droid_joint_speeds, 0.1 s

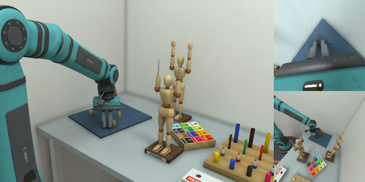R joints -19 -6 125 0 61 -26, 521 159 34, 0 0 -100, -71 71 0, 13. Camera -200 -627 577, 71 61 -34, 66 -75 2

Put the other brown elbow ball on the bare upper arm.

[0.04, -0.14, -0.26, 0.00, 0.41, -0.04, 1.00]
